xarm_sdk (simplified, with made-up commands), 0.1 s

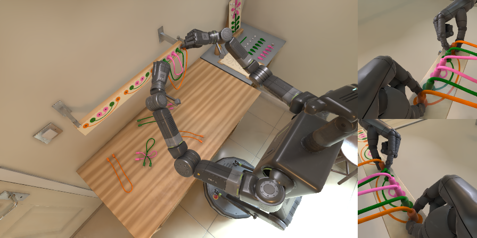R 700 -128 471, 72 52 -46, 0 67 74, 4, tips 16 34 124, 18 60 126, 7 45 64, -10 43 56, -22 42 51. L 695 48 473, 76 -48 -44, 0 67 -74, 3, tips 10 -34 124, 17 -59 127, 6 -45 63, -10 -43 56, -22 -42 51. Base. Camera 207 465 1100, 32 -35 -88, -76 -65 -2
right.set_servo_cartesian([700.2, -128.5, 471.0, 122.0, 28.9, 142.7])
right.set_gripper_position(34)
right.move_thumb(16.2, 33.8, 124.0)
right.move_index(17.7, 60.2, 125.6)
right.move_middle(6.9, 45.0, 63.5)
right.move_ring(-9.9, 43.0, 55.7)
right.move_little(-21.8, 41.8, 50.7)
left.set_servo_cartesian([695.2, 47.7, 472.8, -120.7, 30.7, -139.5])
left.set_gripper_position(23)
left.move_thumb(9.8, -34.3, 123.7)
left.move_index(16.8, -58.9, 126.6)
left.move_middle(6.4, -45.0, 62.8)
left.move_ring(-10.3, -43.3, 55.9)
left.move_little(-21.7, -41.7, 51.1)
base.move(0.0, 0.0, 0.0)

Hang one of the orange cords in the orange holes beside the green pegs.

right.set_servo_cartesian([690.1, -127.3, 470.8, 122.0, 28.9, 142.6])
right.set_gripper_position(54)
right.move_thumb(15.9, 32.3, 124.0)
right.move_index(17.7, 61.5, 125.6)
right.move_middle(6.9, 45.0, 63.2)
right.move_ring(-10.2, 42.5, 55.8)
right.move_little(-21.4, 41.8, 50.7)
left.set_servo_cartesian([687.2, 47.1, 470.8, -120.7, 30.6, -139.4])
left.set_gripper_position(47)
left.move_thumb(9.9, -31.3, 123.8)
left.move_index(16.8, -60.3, 126.6)
left.move_middle(6.3, -45.0, 63.2)
left.move_ring(-10.6, -42.8, 56.3)
left.move_little(-21.2, -41.3, 51.5)
base.move(0.2, 0.0, 0.0)
